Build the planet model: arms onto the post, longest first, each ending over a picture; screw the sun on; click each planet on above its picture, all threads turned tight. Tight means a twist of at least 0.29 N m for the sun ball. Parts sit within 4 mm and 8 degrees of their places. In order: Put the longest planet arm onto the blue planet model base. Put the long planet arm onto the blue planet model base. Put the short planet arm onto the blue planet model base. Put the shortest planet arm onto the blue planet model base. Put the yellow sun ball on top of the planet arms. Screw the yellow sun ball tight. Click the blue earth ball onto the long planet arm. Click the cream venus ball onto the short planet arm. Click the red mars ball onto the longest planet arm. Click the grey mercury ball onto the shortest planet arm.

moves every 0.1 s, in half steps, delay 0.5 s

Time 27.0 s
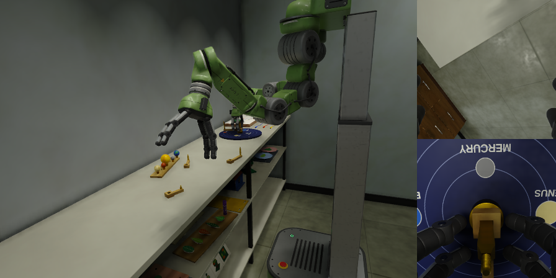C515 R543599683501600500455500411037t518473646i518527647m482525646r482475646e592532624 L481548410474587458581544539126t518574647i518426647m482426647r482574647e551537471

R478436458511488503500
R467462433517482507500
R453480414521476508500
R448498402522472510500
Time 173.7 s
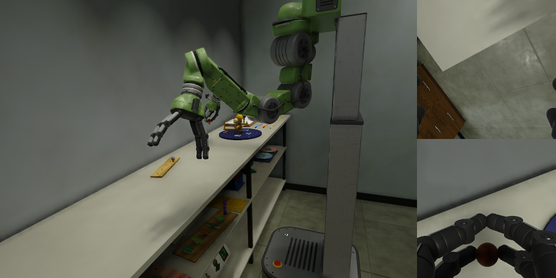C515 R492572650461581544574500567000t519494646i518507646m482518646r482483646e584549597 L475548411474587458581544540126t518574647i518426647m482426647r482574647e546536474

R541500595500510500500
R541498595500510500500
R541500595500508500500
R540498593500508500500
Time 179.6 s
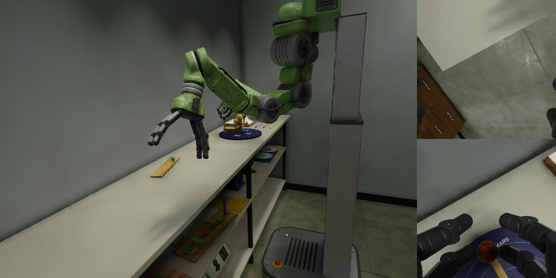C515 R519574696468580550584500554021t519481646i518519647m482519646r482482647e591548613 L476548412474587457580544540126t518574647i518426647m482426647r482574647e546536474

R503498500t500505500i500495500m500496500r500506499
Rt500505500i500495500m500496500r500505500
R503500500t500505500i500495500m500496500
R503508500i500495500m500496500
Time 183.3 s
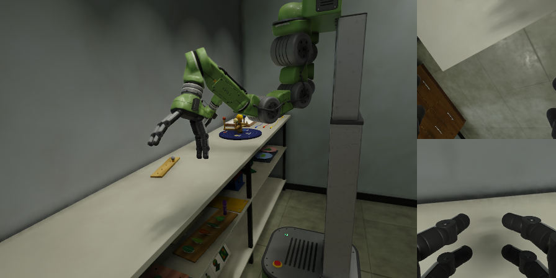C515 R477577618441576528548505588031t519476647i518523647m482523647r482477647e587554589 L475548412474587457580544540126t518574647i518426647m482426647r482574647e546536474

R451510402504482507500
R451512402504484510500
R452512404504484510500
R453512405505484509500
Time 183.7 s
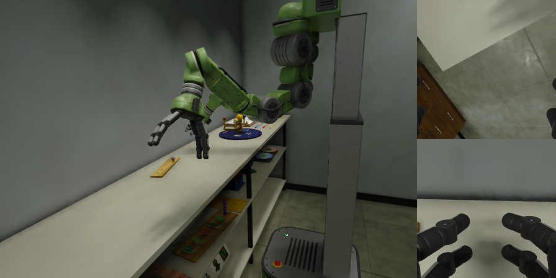C515 R466580598434572522537505593031t519476647i518523647m482523647r482477647e583553583 L475548412474587457580544540126t518574647i518426647m482426647r482574647e546536474

R453512408505484509500
R460512418505486509500
R469510434504488507500
R484506464
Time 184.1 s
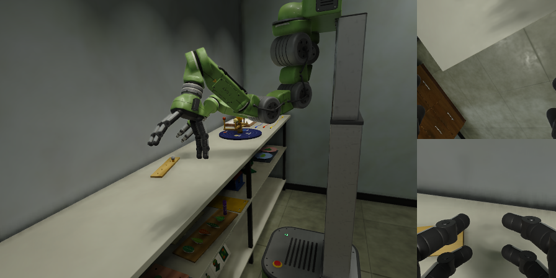C515 R455582577428568516525503597031t519476647i518523647m482523647r482477647e576551577 L475548412474587457580544540126t518574647i518426647m482426647r482574647e546536474

R497500487500496503500
hold
hold
hold
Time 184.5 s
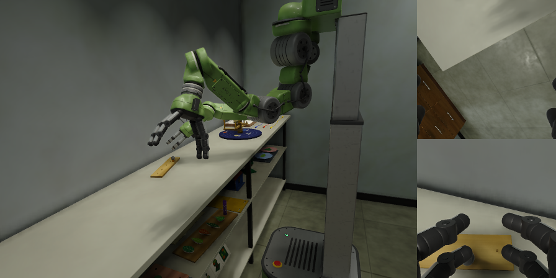C515 R444586556423563511514500599031t519476647i518523647m482523647r482477647e567545569 L475548411474587457581544540126t518574647i518426647m482426647r482574647e546536474

R501500501
R501512501
R506532500
R507544502
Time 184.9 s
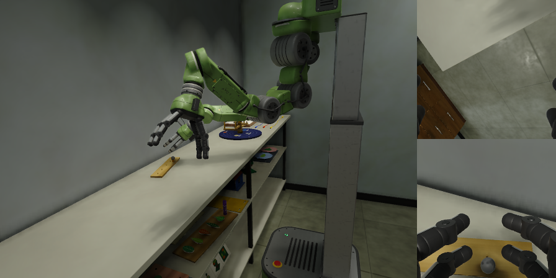C515 R443586553422561509511500599031t519476647i518523647m482523647r482477647e567545568 L475548412474587458581544540126t518574647i518426647m482426647r482574647e546536474

R507548499
R506538500t500505500i500495500m500495500r500505500
R506530500
R503516500t500505500i500495500m500495500r500505500
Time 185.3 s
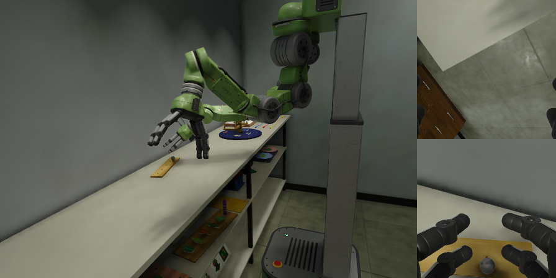C515 R443588553422561509511500599031t519476647i518523647m482523647r482477647e567545568 L475548411474587458581544540126t518574647i518426647m482426647r482574647e546536474

Rt500505500i500494500m500495500r500505500
Rt500505500i500495500m500495500r500505500
Rt500505500i500494500m500495500r500505500
Rt500505500i500494500m500499500r500501500
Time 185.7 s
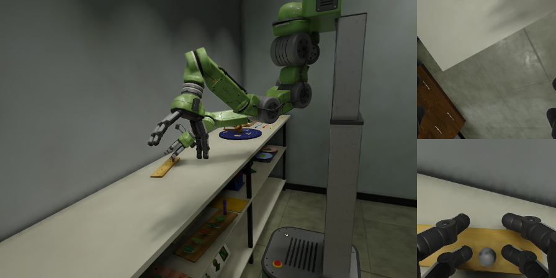C515 R443597553422561509511500599027t519479647i518522647m482522647r482478647e566546568 L475548412474587457580544540126t518574647i518426647m482426647r482574647e546536474

Rt500505500i500494500
Rt500505500i500494500
Rt500505500i500494500
Rt500505500i500494500
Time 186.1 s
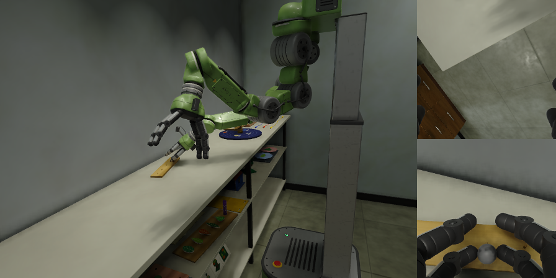C515 R443599553421561509511500599014t519485647i518515647m482517647r482484647e566546568 L475548412474587458581544540126t518574647i518426647m482426647r482574647e546536474

Rt500501499i500497498m500496498r500504498
Rt500504498i500493496m500490497r500509497
Ri500494496m500491497
Rt500502499i500497498m500494498r500506498
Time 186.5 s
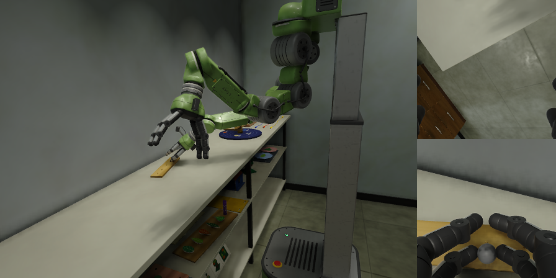C515 R443599553421561509511500599002t519491647i518509647m482517647r482483647e566546568 L475548412474587458581544540126t518574647i518426647m482426647r482574647e546536474

hold
hold
hold
hold
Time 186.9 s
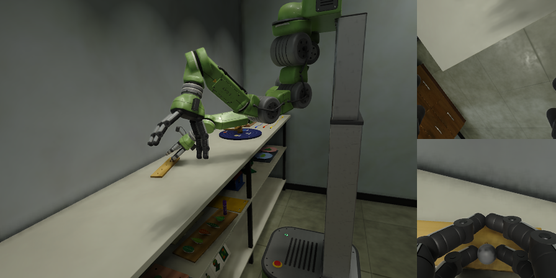C515 R443599553422561509511500599000t519493646i518506646m482515647r482484646e566546568 L475548412474587458581544540126t518574647i518426647m482426647r482574647e546536474

R501498504
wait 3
R503484500
R506468500
R513446499
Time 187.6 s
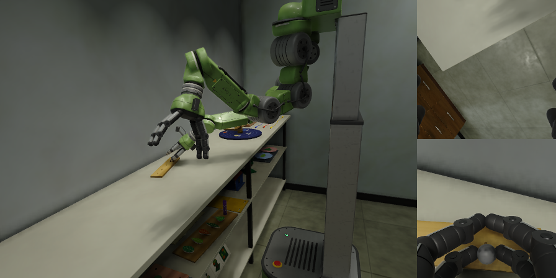C515 R443599553421561509511500599000t519493646i518506646m482515647r482484647e566546568 L475548412474587458581544540126t518574647i518426647m482426647r482574647e546536474

R523430501500498500500
R531412502500494500500
R538402504500492500500
R541398504500492500500
R542402505499494499500
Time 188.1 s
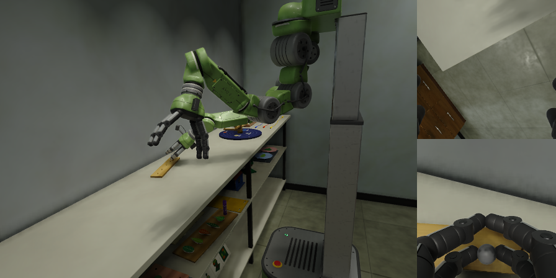C515 R443596553421561509511500599000t519493646i518506646m482515647r482484647e567546568 L475548412474587458581544540126t518574647i518426647m482426647r482574647e546536474

R538412504499494499500
R531428502500494500500
R518458503
R507482502
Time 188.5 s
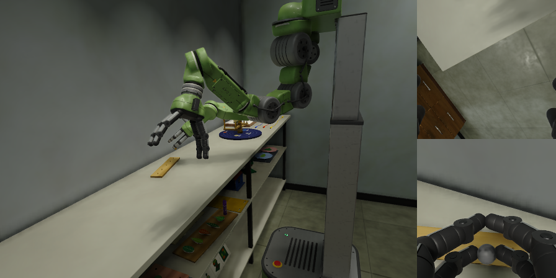C515 R450577553421561506507500600000t519493646i518506646m482515647r482484647e574549570 L475548412474587458581544540126t518574647i518426647m482426647r482574647e546536474

hold
hold
hold
B499498498
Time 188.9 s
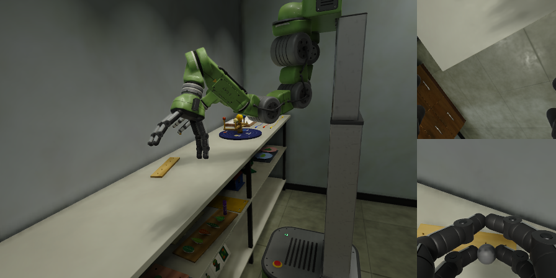C515 R457561554421561502503500600000t519493646i518506646m482515647r482484647e577548571 L475548412474587458581544540126t518574647i518426647m482426647r482574647e546536474

B498491492
B495480483
R507496505500500500500 B492469474
R509496510 B488459466
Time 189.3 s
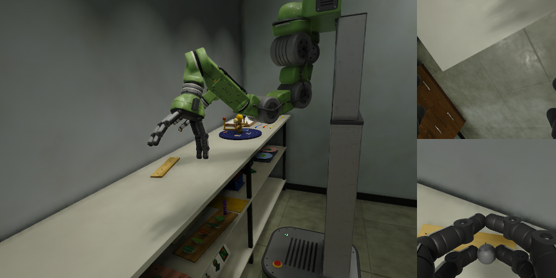C515 R457560554421561502503500600000t519493646i518506646m482515647r482484647e577547571 L475548412474587458581544540126t518574647i518426647m482426647r482574647e546536474

B486451458
B483444452
B481438447
B480434443
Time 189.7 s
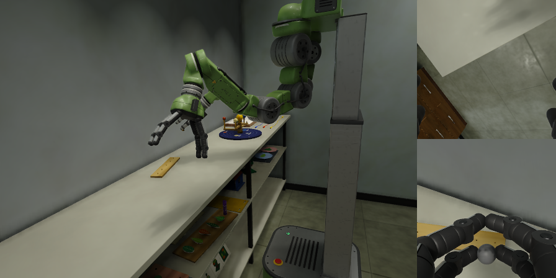C515 R460561562421562505506500600000t519493646i518506646m482515647r482484647e580547575 L474549419473587459582543538126t518574647i518426647m482426647r482574647e547536479

B479432441
B479432440
B479433441
B480436444
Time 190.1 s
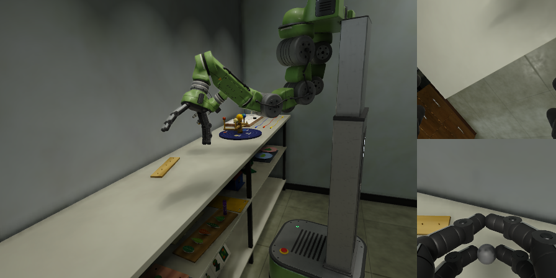C515 R482560597423562514518500598000t519493646i518506646m482515647r482484647e600548593 L478548454468587462586544527126t518574647i518426647m482426647r482574647e556536501

B482440448
B484446454
B486453460
B489462468
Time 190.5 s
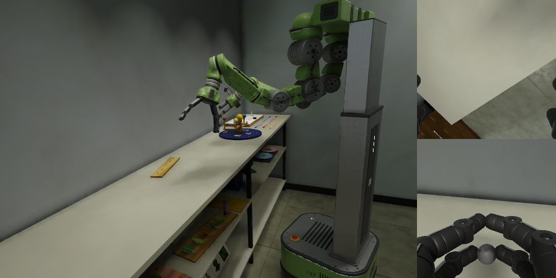C515 R516560639426562527534500594000t519493646i518506646m482515647r482484647e631547615 L488548499462587468589544512126t518574647i518426647m482426647r482574647e572536532

B492472476
B496483485
hold
hold
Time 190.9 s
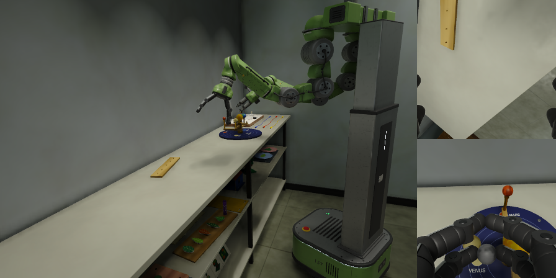C515 R550560670431562537547500588000t519493646i518506646m482515647r482484647e662547630 L503548535458587473590544500126t518574647i518426647m482426647r482574647e591536557

hold
hold
hold
hold
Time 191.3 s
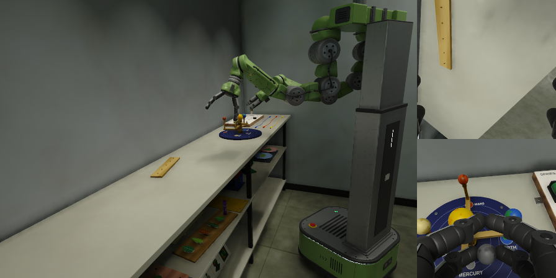C515 R567560682433561542553500585000t519493646i518506646m482515647r482484647e678547637 L511548550456586476590544494126t518574647i518426647m482426647r482574647e603536568

hold
hold
hold
hold
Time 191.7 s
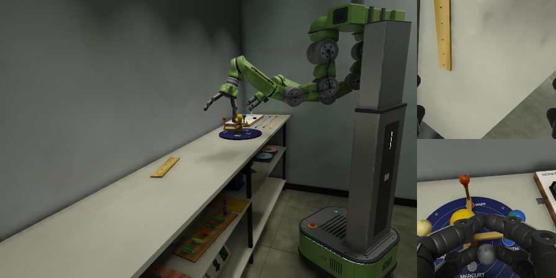C515 R565560682433562542553500585000t519493646i518506646m482515647r482484647e678547636 L509549549456587476590543494126t518574647i518426647m482426647r482574647e602536568

hold
hold
R519512491500498500500
R535528482500494500500
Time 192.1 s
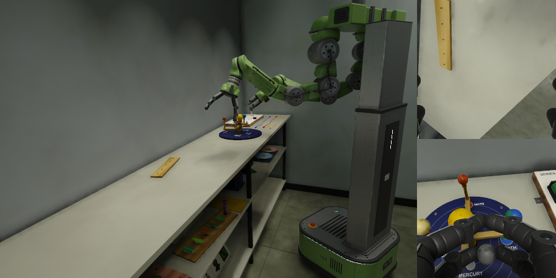C515 R566560682433562542553500585000t519493646i518506646m482515647r482484647e678547636 L510548550456587476590544494126t518574647i518426647m482426647r482574647e602536568

R544540474500492500500
R547540474500492500500
R544540474500492500500
R540534478499492501500
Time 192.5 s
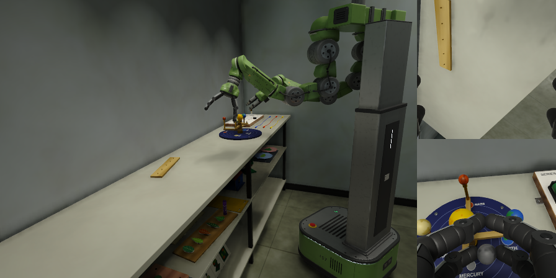C515 R567561681433562541552500585000t519493646i518506646m482515647r482484647e679548636 L510548550456587476590544494126t518574647i518426647m482426647r482574647e602536568

R525520486
R512508495500498500500
hold
hold
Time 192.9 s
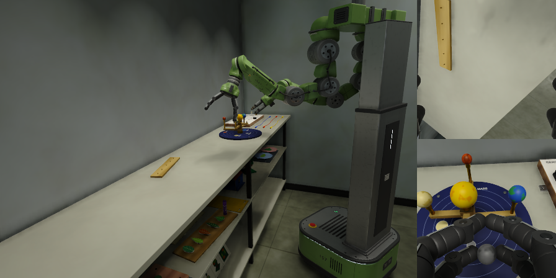C515 R575569676431562538548500588000t519493646i518506646m482515647r482484647e690554633 L510548550456587476590544494126t518574647i518426647m482426647r482574647e602536568

hold
hold
R470500502
R436502503
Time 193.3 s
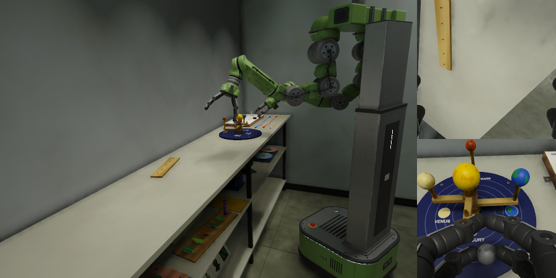C515 R578572674430562536545500589000t519493646i518506646m482515647r482484647e694556632 L510548550456587476590544494126t518574647i518426647m482426647r482574647e602536568

R412502503
R410504505
R430508503501502501500
R457512500
R483508499
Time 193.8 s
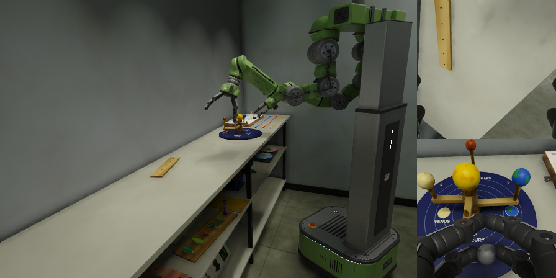C515 R576573674430562536545500589000t519493646i518506646m482515647r482484647e692556633 L510548550456587476590544494126t518574647i518426647m482426647r482574647e602536568

hold
hold
hold
hold
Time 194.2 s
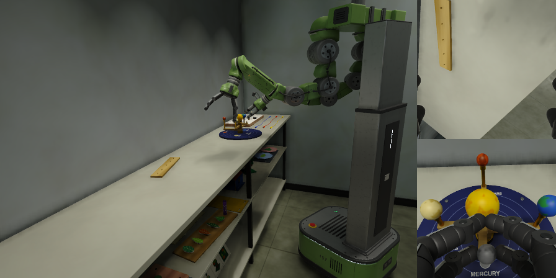C515 R558575676430562537546500589000t519493646i518506646m482515647r482484647e676549635 L510549550456587476590544494126t518574647i518426647m482426647r482574647e602536568

R503502500
R503506500
R503508500
R503506500
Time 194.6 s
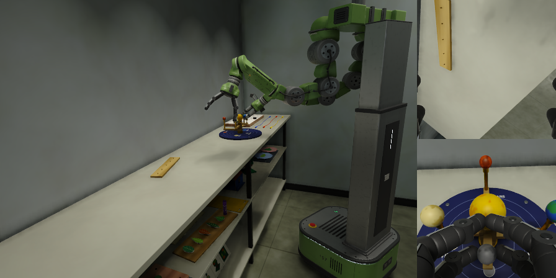C515 R556575676430561537546500589000t519493646i518506646m482515647r482484647e675548635 L510548550456587476590544494126t518574647i518426647m482426647r482574647e602536568

R503506500
R503506500
R501504499
hold
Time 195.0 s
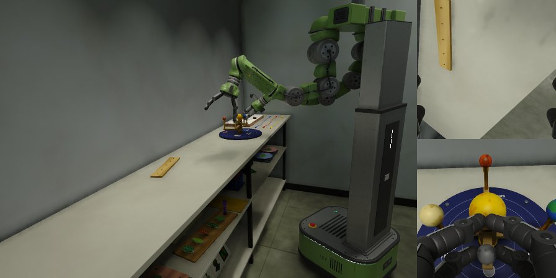C515 R556576676430561537546500589000t519493646i518506646m482515647r482484647e675549635 L510548550456587476590544494126t518574647i518426647m482426647r482574647e602536568

hold
hold
hold
Rt500498500i500501500m500497499r500503499
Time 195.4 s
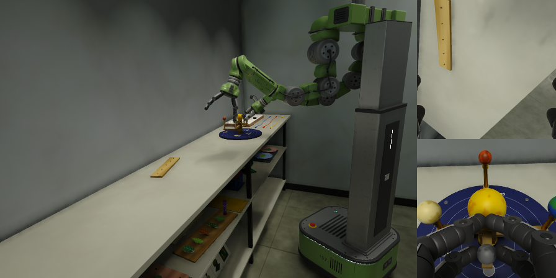C515 R556578676430561537546500589000t519493646i518506646m482515647r482484647e675549635 L510548550456587476590544494126t518574647i518426647m482426647r482574647e602536568

Rt500492501i500508501m500501500r500499500
Rt500488500i500513501m500504500r500496500
Ri500512501
R503498500m500503500r500497500
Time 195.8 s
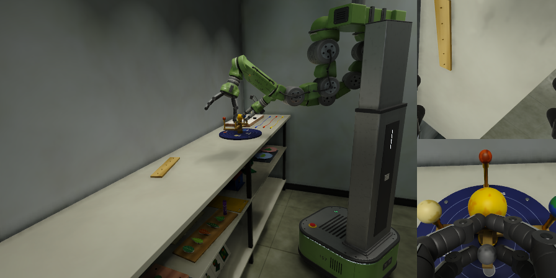C515 R556578676430561537546500589000t519493646i518506646m482516647r482484646e675549635 L510548550456587476590544494126t518574647i518426647m482426647r482574647e602536568

hold
hold
hold
hold
R503488500496500493500
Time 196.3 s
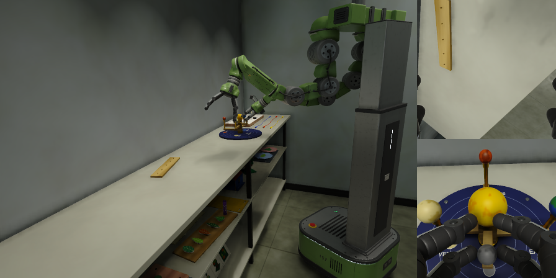C515 R556578676430561537546500589020t519481646i518517647m482519647r482481646e675549635 L510548550456587476590544494126t518574647i518426647m482426647r482574647e602536568

R503478500492500488500t500502501i500496500m500497500r500503500
R500470500492500485500t500504501i500494500m500495500r500505500
R501476499492500485500t500504500m500495500
R501480499t500506500i500494500m500495500r500505500
R504488499t500506500i500494500m500495500r500505500
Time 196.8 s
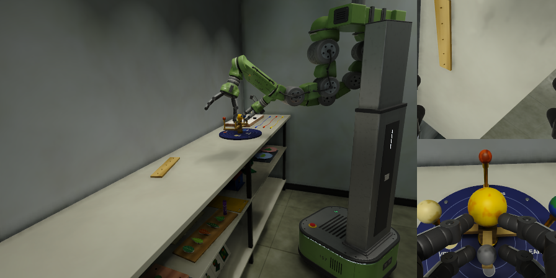C515 R556578676430562537546500589023t519481646i518519647m482520647r482480647e674548635 L510548550456587476590544494126t518574647i518426647m482426647r482574647e602536568

R504494499i500494500m500495500r500505500
Rt500506500i500494500m500495500r500505500
Rt500506500i500494500m500494500r500505500
Rt500506500m500494500r500505500
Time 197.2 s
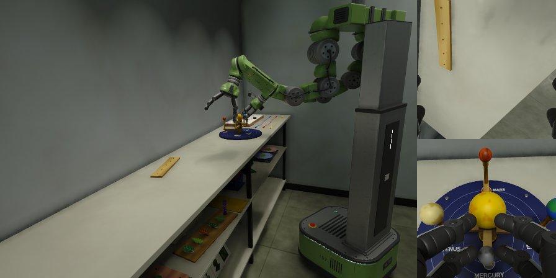C515 R556574676436569533546500589015t519484647i518515647m482516647r482484647e671544637 L510548550456587476590544494126t518574647i518426647m482426647r482574647e602536568

R501506499m500495500r500505500
R503514500t499505498i500493497m500495498r500505498
R504518499m500495498r500505498
R504524499499500499500t500506497i500490496m500494497r500506497
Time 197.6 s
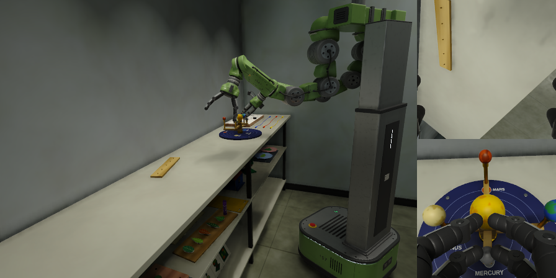C515 R556573676437570533546500589001t519491647i518508647m482510647r482490647e670543637 L510548550456587476590544494126t518574647i518426647m482426647r482574647e602536568

hold
hold
Rt500505498i500492497m500493498
hold
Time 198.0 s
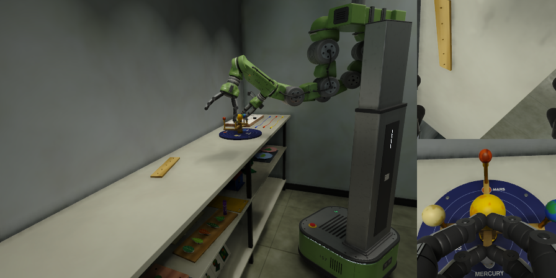C515 R556573676437570533546500589000t519494647i518507648m482507647r482493647e670543637 L510548550456587476590544494126t518574647i518426647m482426647r482574647e602536568

R504520499
R504506499499500499500t500504498
R503488500500500500500i500493497m500494498
R503476500t500495499i500502498m500502499r500498499
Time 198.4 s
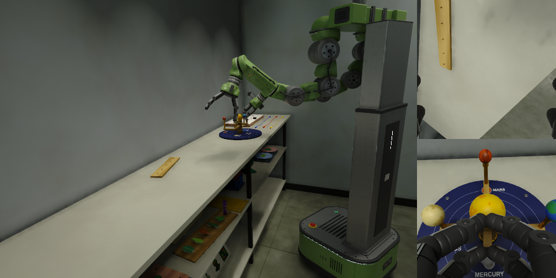C515 R556574676436570533546500589000t519494647i518506648m482507646r482493647e670543637 L510548550456587476590544494126t518574647i518426647m482426647r482574647e602536568

R504462499t500480500i500519500m500518501r500482501
R516452494t500475499i500530499m500528500r500473500
R525438492t500475499i500528500m500526500r500474500
R538428488t500485499
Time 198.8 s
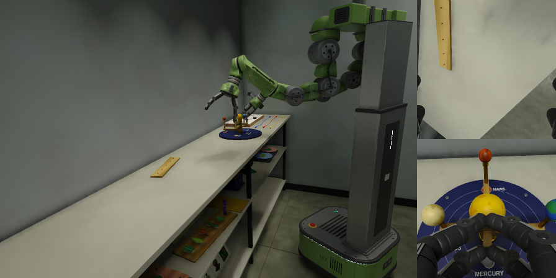C515 R556573676437570533546500589000t519494647i518506648m482507647r482493647e670543637 L510548550456587476590544494126t518574647i518426647m482426647r482574647e602536568

R546420486t500493500
R552418486499500499500i500502500
R553418485
R549426486t500501500
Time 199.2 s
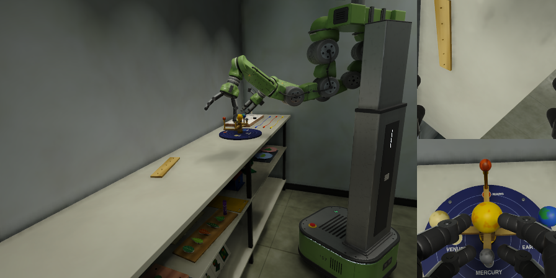C515 R558564675437570533546500589043t519470647i518529647m482528647r482472647e671542637 L510548550456587476590544494126t518574647i518426647m482426647r482574647e603536568

R540440488i500499500
R524464494
hold
hold
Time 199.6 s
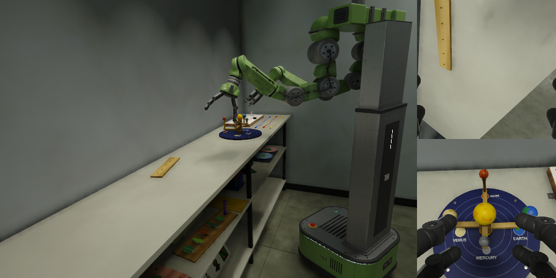C515 R567550672436570533546500589057t519463646i518536647m482535646r482464646e673541636 L510548550456587476590544494126t518574647i518426647m482426647r482574647e602536568

R503500500
hold
hold
hold
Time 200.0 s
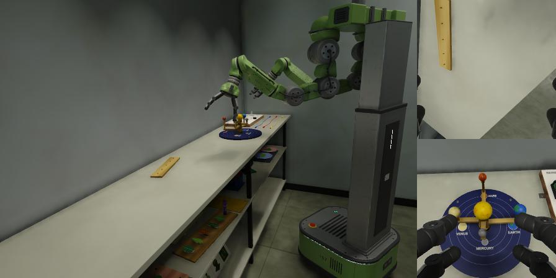C515 R573540670437570533546500589056t519464646i518536647m482535646r482464646e675539635 L510548550456587476590544494126t518574647i518426647m482426647r482574647e602536568

hold
hold
hold
hold
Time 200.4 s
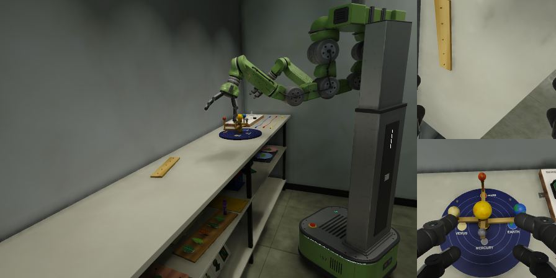C515 R573540671437570533546500589055t519464646i518536647m482535646r482464646e675539635 L510548550456587476590544494126t518574647i518426647m482426647r482574647e602536568

hold
hold
hold
hold
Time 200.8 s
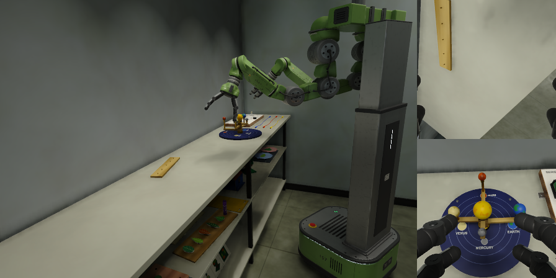C515 R573540670437570533546500589055t519464646i518536647m482535646r482464646e675539635 L510548550456587476590544494126t518574647i518426647m482426647r482574647e602536568

hold
